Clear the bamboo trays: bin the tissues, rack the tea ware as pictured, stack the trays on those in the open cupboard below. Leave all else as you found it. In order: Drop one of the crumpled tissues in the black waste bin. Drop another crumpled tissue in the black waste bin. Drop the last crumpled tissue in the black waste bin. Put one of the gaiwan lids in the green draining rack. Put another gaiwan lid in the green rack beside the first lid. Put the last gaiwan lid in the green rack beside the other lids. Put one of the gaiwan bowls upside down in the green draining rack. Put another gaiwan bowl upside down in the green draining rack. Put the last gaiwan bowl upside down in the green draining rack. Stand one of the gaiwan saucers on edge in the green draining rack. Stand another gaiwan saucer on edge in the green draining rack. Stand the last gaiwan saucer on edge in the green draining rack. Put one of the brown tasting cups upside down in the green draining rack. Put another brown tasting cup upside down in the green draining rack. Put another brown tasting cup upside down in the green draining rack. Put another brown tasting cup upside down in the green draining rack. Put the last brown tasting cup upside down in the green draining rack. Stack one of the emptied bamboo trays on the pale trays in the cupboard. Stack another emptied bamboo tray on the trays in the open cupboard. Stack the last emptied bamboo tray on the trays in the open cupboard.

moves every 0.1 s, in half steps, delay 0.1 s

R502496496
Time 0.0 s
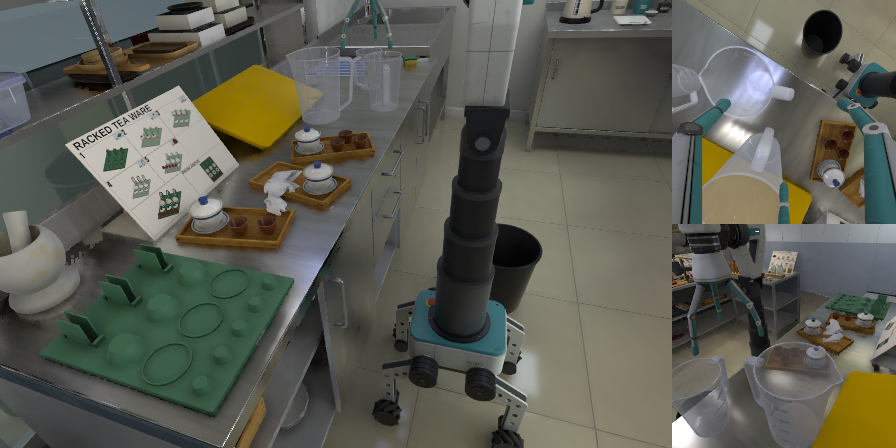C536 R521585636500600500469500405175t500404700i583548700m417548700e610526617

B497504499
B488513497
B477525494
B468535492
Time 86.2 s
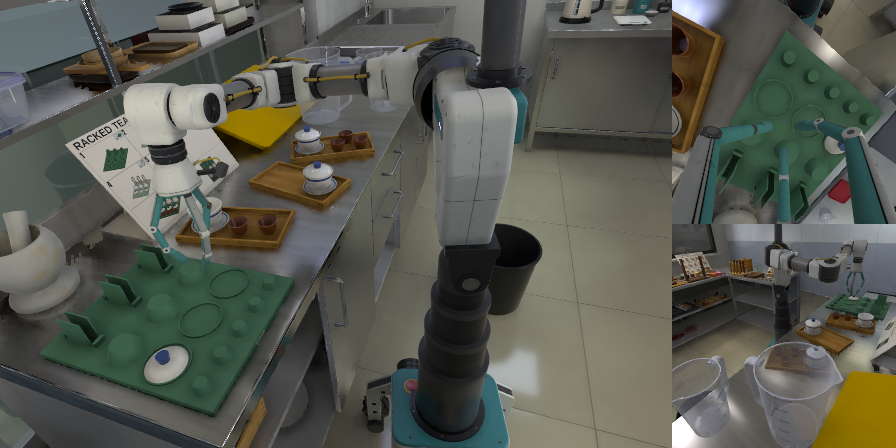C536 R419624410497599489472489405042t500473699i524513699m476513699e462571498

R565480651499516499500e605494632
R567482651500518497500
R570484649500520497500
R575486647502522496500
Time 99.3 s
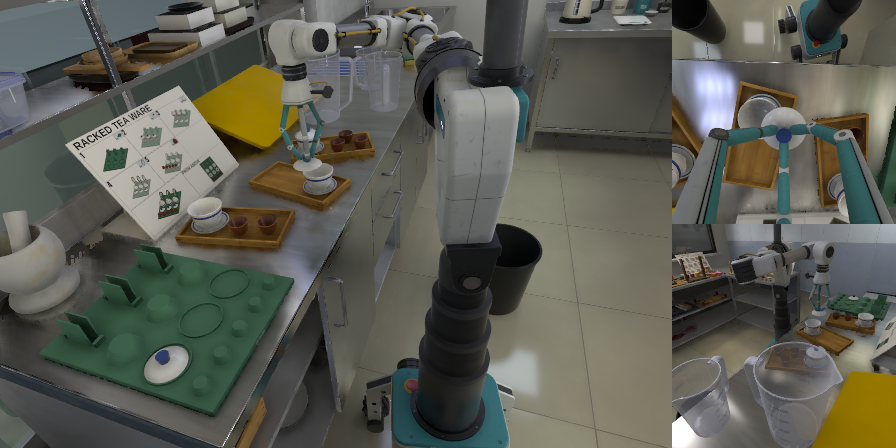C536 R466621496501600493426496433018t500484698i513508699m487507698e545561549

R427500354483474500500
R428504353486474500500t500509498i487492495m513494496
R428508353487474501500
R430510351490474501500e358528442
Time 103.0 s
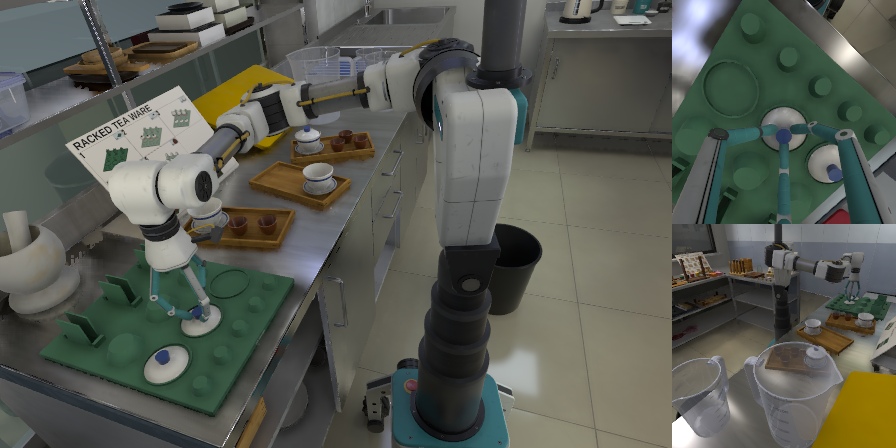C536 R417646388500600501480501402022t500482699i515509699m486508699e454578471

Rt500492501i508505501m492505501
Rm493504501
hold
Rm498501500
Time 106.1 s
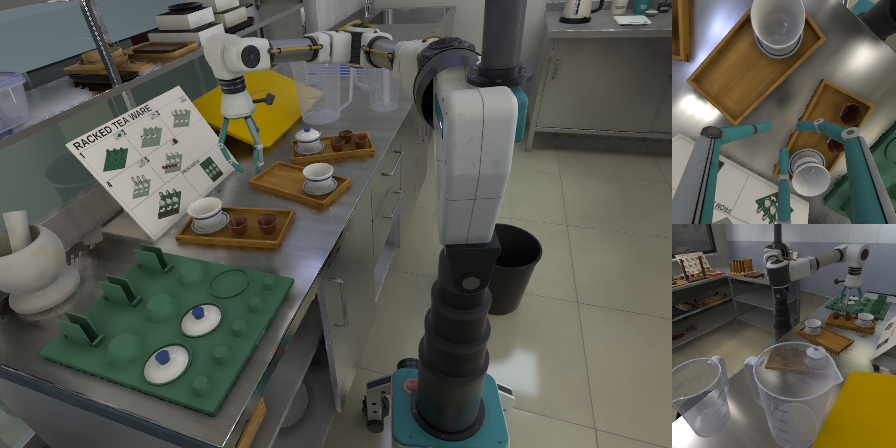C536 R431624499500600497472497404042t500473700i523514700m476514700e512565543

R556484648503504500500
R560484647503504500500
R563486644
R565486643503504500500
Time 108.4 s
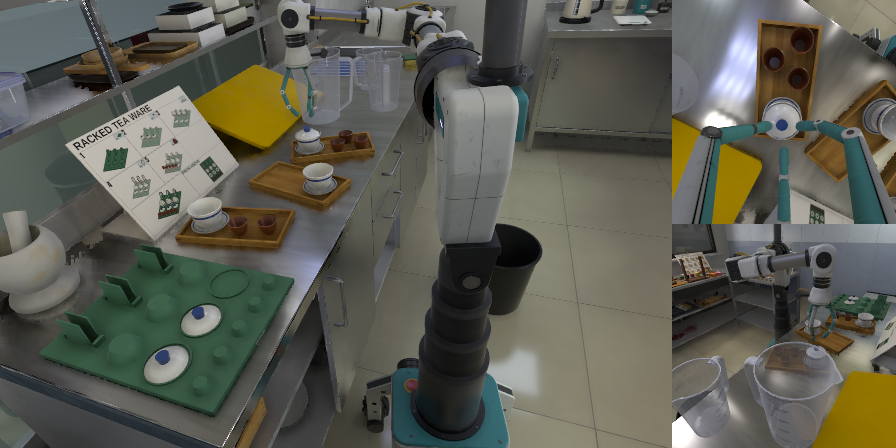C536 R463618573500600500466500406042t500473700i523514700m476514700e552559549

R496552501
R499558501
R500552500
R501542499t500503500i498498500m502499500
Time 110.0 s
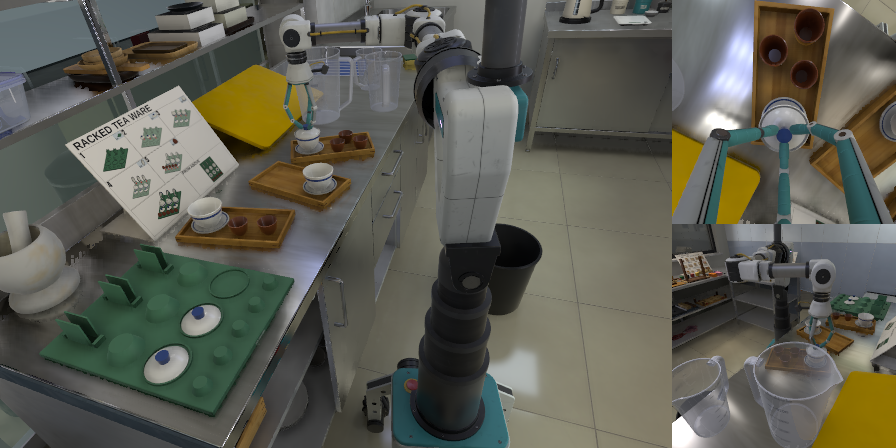C536 R462630573500600500466500406019t500485699i514508699m486508699e552560549

hold
Ri488492495
hold
R503498497
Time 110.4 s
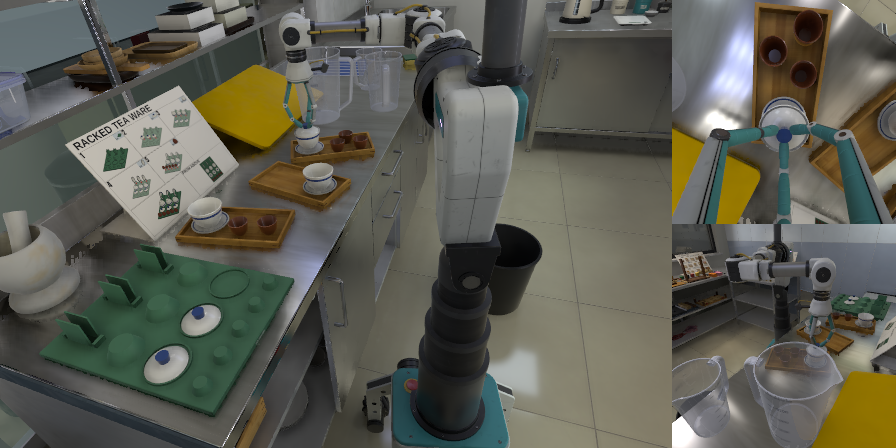C536 R462629573500600500466500406018t500485699i513508699m486508699e552560549

R501504499
R504510499
R503512500
R503512497
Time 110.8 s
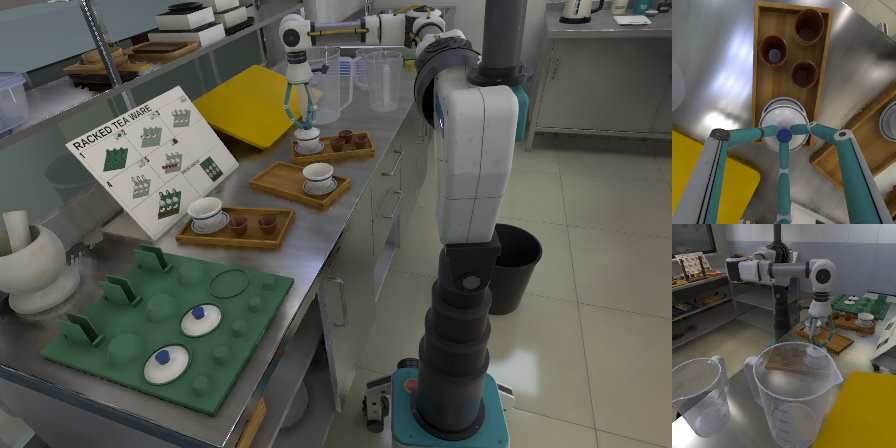C536 R462631573500600500466500406018t500485699i514508699m486508699e552560549

hold
R502504496t500507498i491494497m509495497
Rt500502499i497498499m503498499
Rt500499500i501500500m499500500
Rt500499500i501501500m499501500
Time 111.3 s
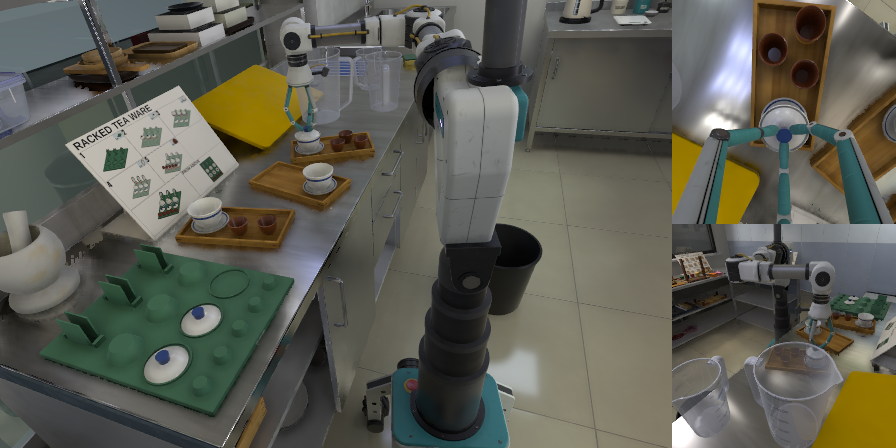C536 R462632573500600500466500406020t500484699i514508699m486508699e552560549

Rt500498500i502501500m498501500
Rt500498500i502501500m498501500
Rt500497500i502501500m498501500
Ri502501500m498501500
Rt500498500i502501500m498501500
Rt500498501
Rm499501501
hold
Ri501501500
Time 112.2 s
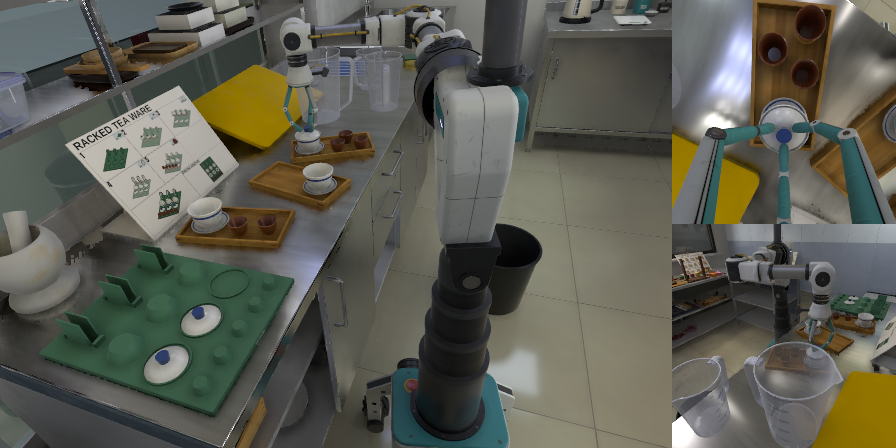C536 R462632573500600500466500406031t500478700i519511699m481511700e552560549

hold
Rt500503500i498499501m503498500
Rt500509500i493496501m505497500
R501496499t500505500i491495500
Rt500506500i495497500m505497500
Rt500502499i498499499m501499499
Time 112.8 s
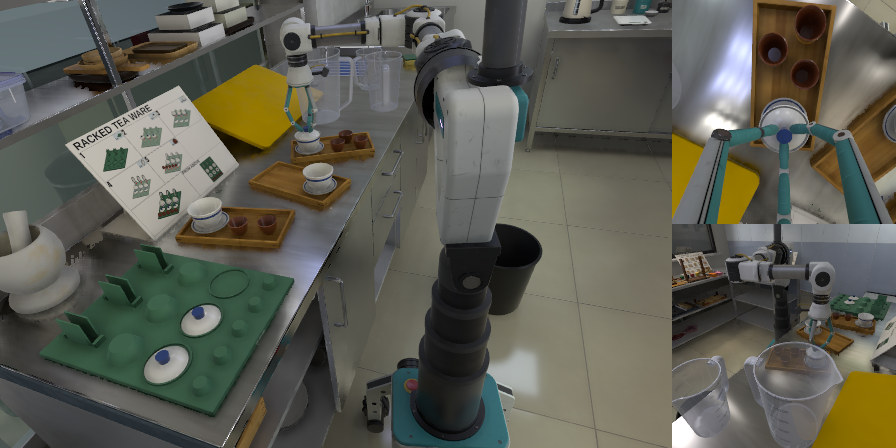C536 R462632573500600500466500406021t500484700i514508700m485509700e552560549

R503496497t500506498i493496497m506496497
Rt500510497i487492495m511493496
Rt500509497i489493496m511494496
hold
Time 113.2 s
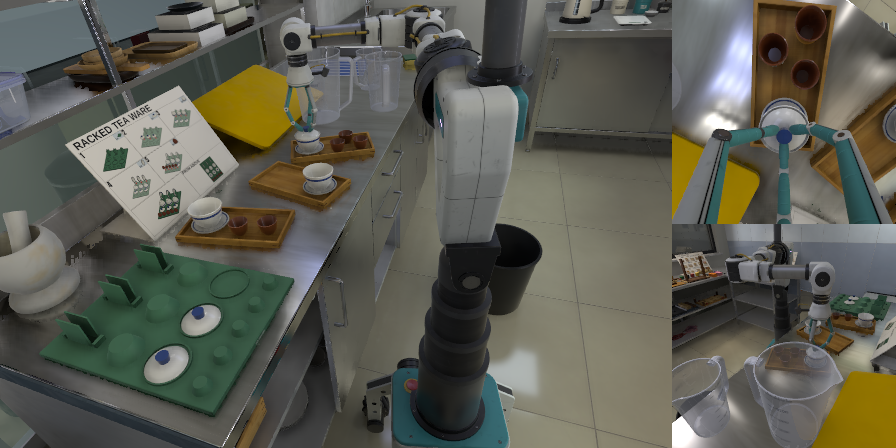C536 R462632574500600500466500406018t500485699i513508700m486508699e552560549

hold
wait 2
R500494497
R500490497
R500486497
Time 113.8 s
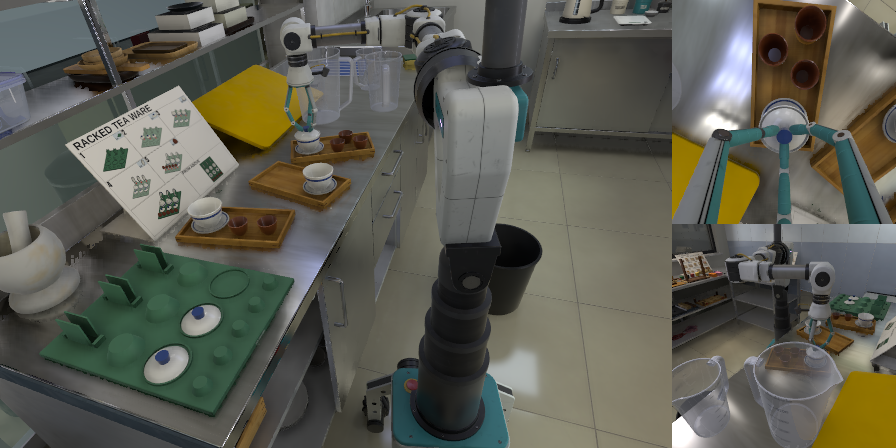C536 R462632574500600500466500406018t500486699i513508700m486509699e552560549

R503482497
R503478497
hold
hold
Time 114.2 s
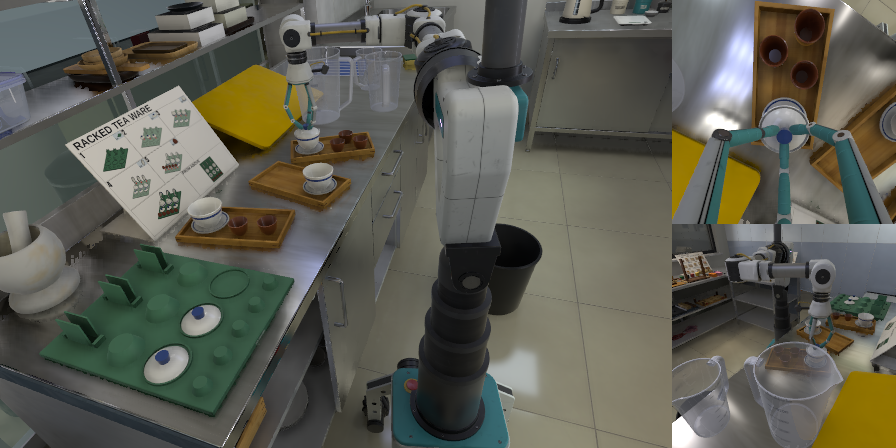C536 R462630574500600500466500406018t500486699i513508700m486509699e552560549

Rt500509497i487492495m512492495
R502494496t500510497i486491495m514491495
Rt500511496i485491494
hold
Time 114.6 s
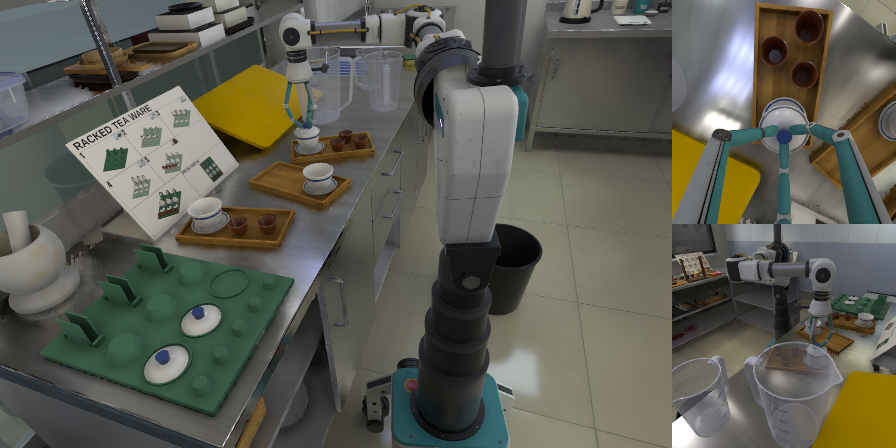C536 R462629573500600500466500406018t500486699i513508700m486508699e552560549

hold
hold
R501502499
R502506496
R502512496
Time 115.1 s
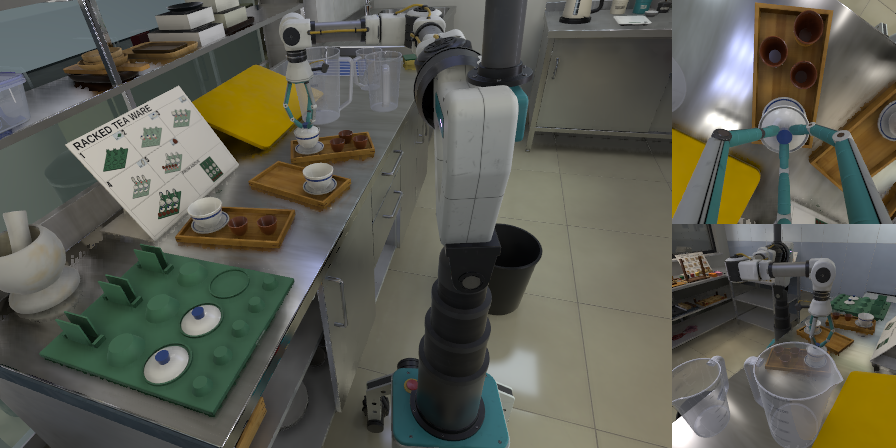C536 R462629573500600500466500406018t500486699i513508700m486508699e552560549

R502510496
R503508497
R503504497t500508498i489493496m511493496
Rt500503499i496498499m504498499
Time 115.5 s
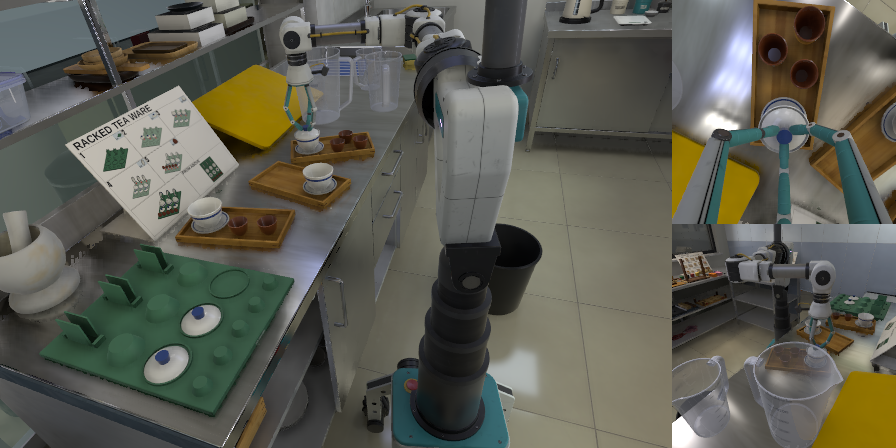C536 R462632573500600500466500406018t500486699i513508700m486508699e552560549

Rt500499500i501500500m499500500
Rt500499500i501501500m499501500
Rt500498500i502501500m498501500
Rt500498500m498501500
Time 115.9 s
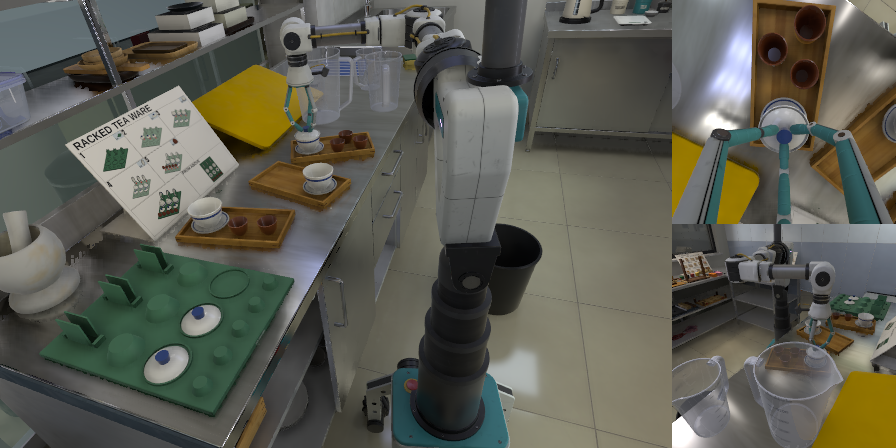C536 R462632573500600500466500406021t500484699i514509700m484509700e552560549

Rt500495500i505503500m496502500
Ri504502500m497501500
Rt500497500
Rt500498500
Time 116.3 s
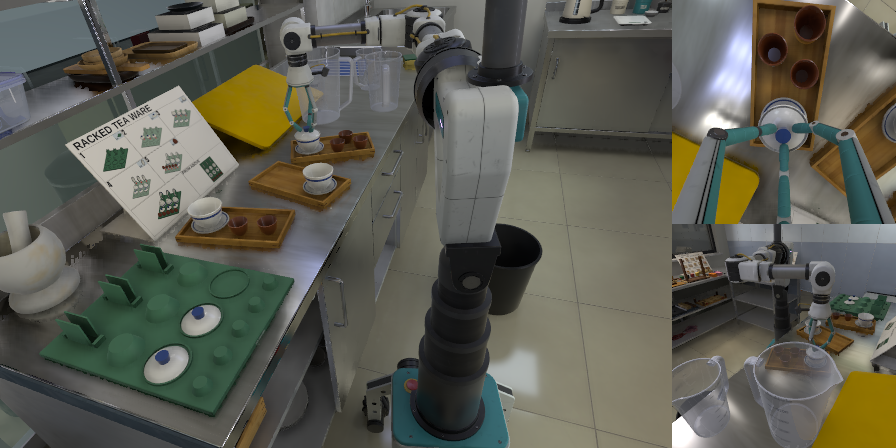C536 R462632573500600500466500406030t500479699i518511700m481511700e552560549

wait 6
R501496499t500502500i497497499m503498499
Rt500508500i495496499m508496499
Rt500511500m509495500
Rt500505500i496498500m504498500
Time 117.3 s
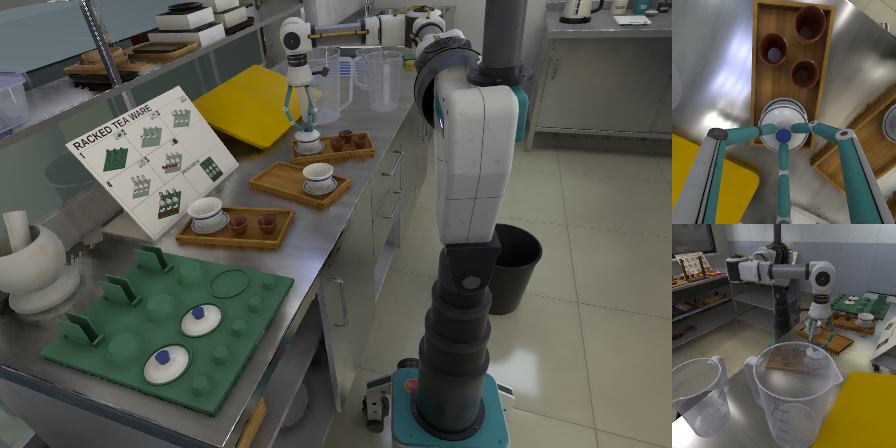C536 R462632573500600500466500406022t500482699i516509699m485509699e552560549

Rt500499500i500501500m499501500
Rt500504498i494497498m506496497
Rt500510496i490494496m511493495
Rt500511496i489493496m513492495
Rt500508498i492495497m510493497
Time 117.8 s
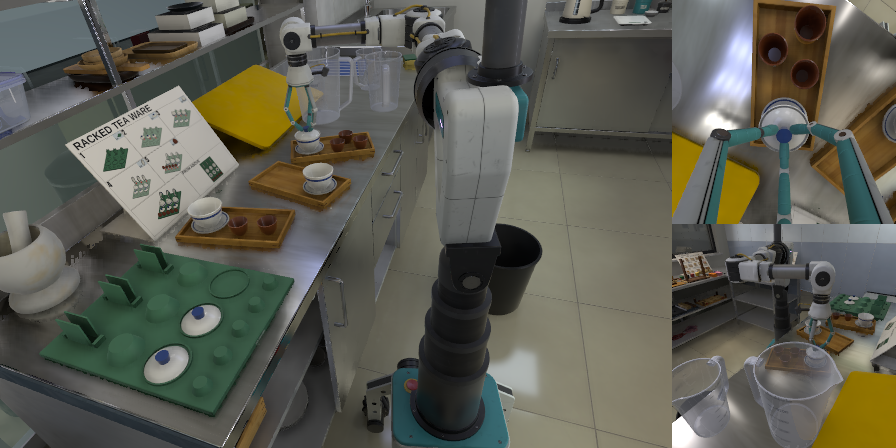C536 R462632573500600500466500406019t500484699i514508699m486509699e552560549

Ri491495497
hold
hold
R502494496
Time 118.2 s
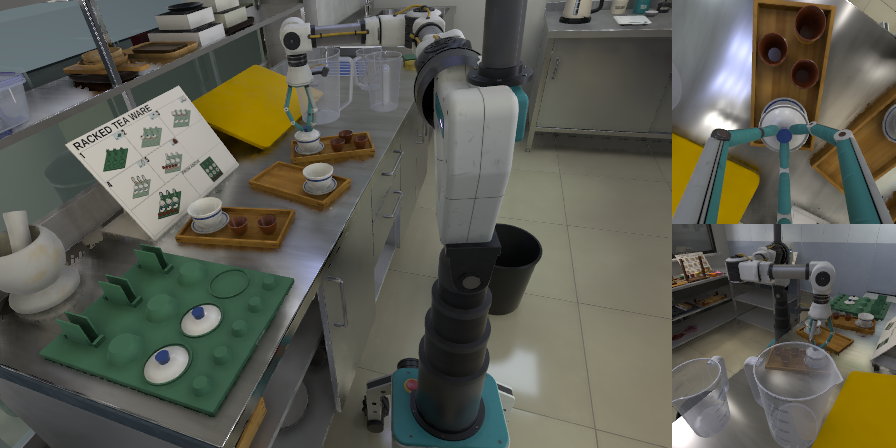C536 R462632573500600500466500406019t500485699i514508699m487509699e552560549

R502490496
R502486496
R503482497
R503480497
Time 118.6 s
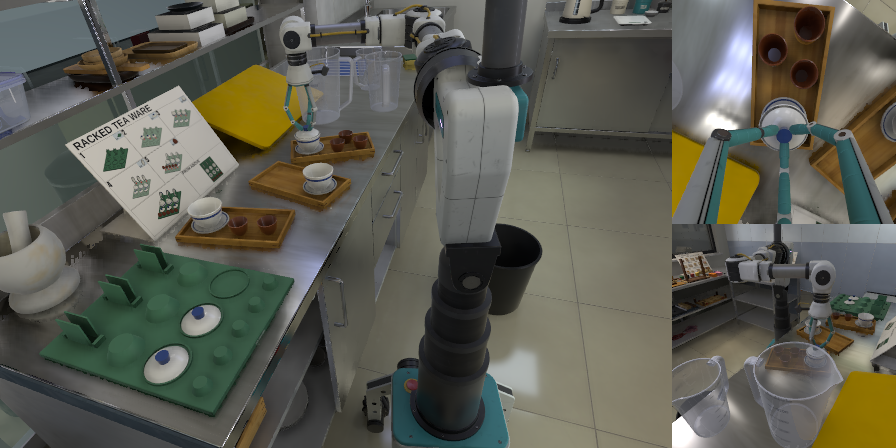C536 R462631573500600500466500406019t500485699i514508699m487509699e552560549

R501482499
hold
hold
hold
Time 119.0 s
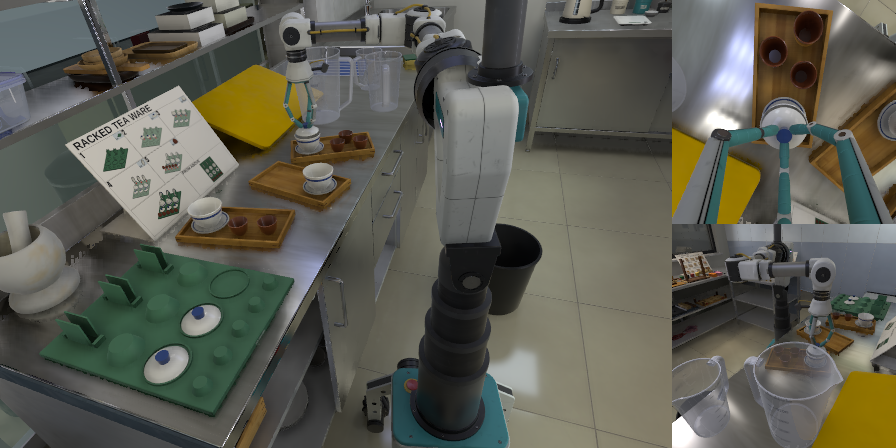C536 R462629573500600500466500406019t500485699i514508699m487509699e552560549

hold
R502474493499498499500
R496454484497496500500
R478446451494486500500
R458456416494476500500
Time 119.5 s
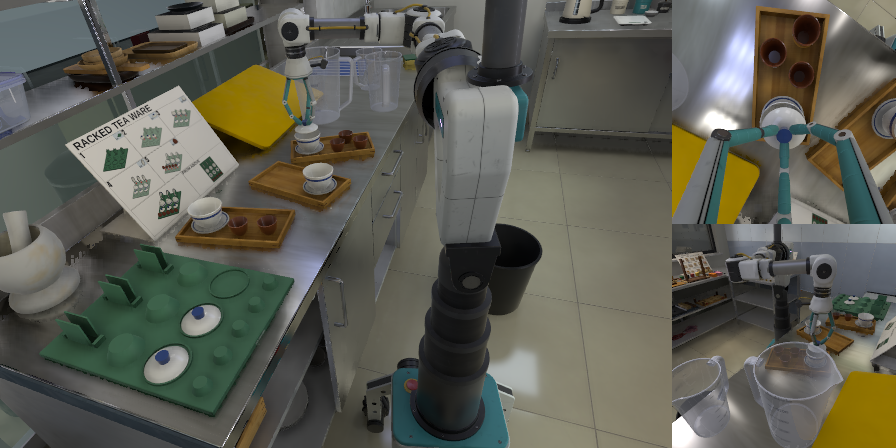C536 R462625572500600499467499406019t500485699i514508699m487509699e552560549

R439474378492466500500
R430486360492462500500m509492496
R430494348492460500500
R434498344492458500500
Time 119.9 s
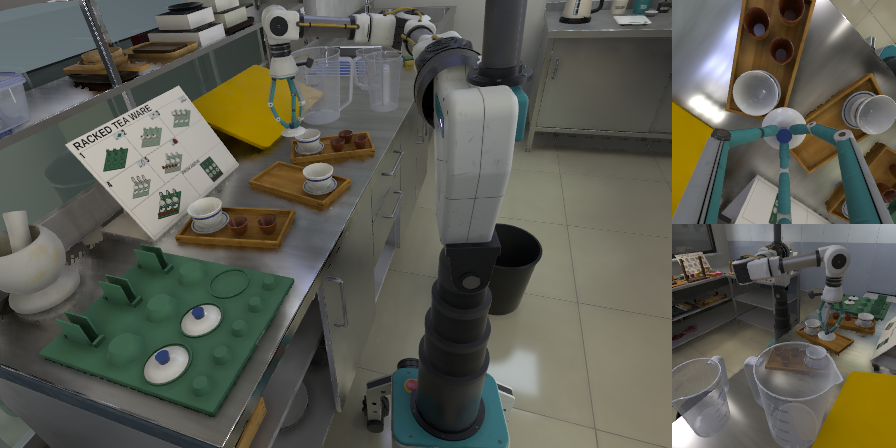C536 R452621553501600495485495401018t500485699i513508699m486508699e544561549

R437502342492458500500e422516491
R441504340492458500500
R446504339493458501500
R450506338493458501500i492494497m510493496
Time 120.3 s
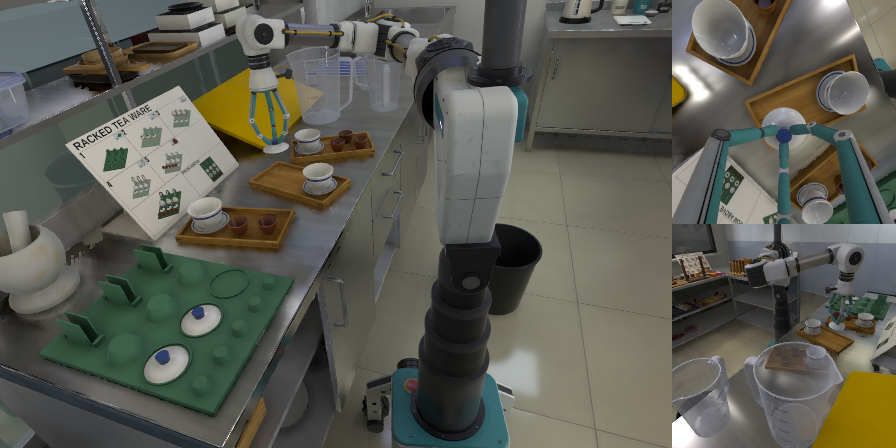C536 R441622527503600491509491401018t500485699i513508699m486508699e531564548

R454508336496458501500
R458510335497458503500
R463510334497458503500e407516464
R467512332498458504500
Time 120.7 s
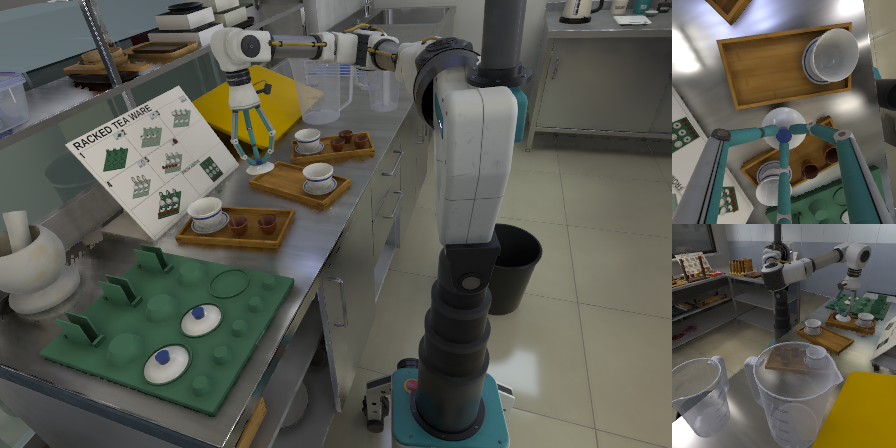C536 R433624500504599490533489406018t500484699i514507699m487508699e515568543

R473512332500458503500
R477516331501458504500
R480516331501458504500
R484518330501458504500
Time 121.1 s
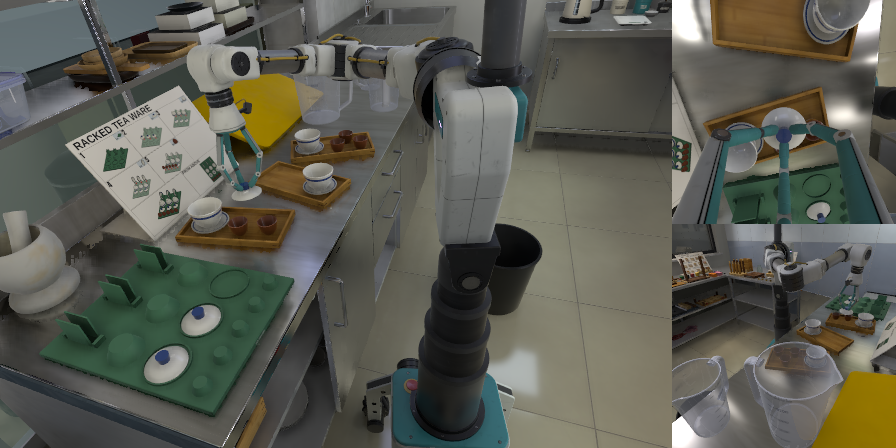C536 R428626472505600492555490417018t500484699i514507699m487508699e498571535

R490520330503460506500
R494520329503460506500e406518410
R500522329506460506500e409514402
R502522332506462506500e413512395
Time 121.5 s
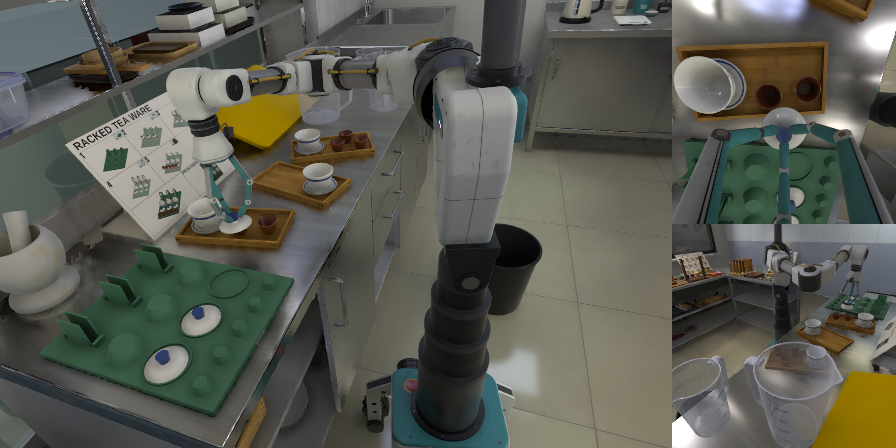C536 R426630444504600494573493433018t500484699i514507699m487508699e480575521

R505522343507464507500
R506520362504468507500
R507514394503476506500
R506508428501484504500
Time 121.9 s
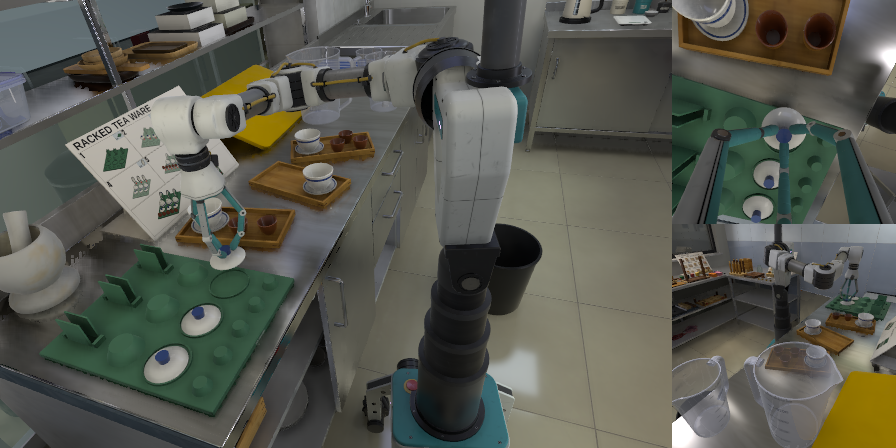C536 R426634419502600499586498449018t500485699i514507699m487508699e466577502

R505504462
hold
hold
hold
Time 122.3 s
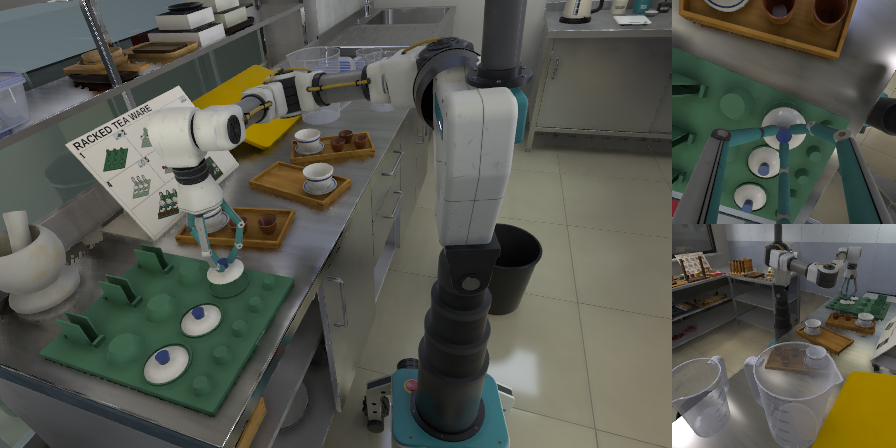C536 R427635412500600500588499453018t500485699i514507699m487508699e462578495

hold
hold
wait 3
R501516499
R500534500501500501500
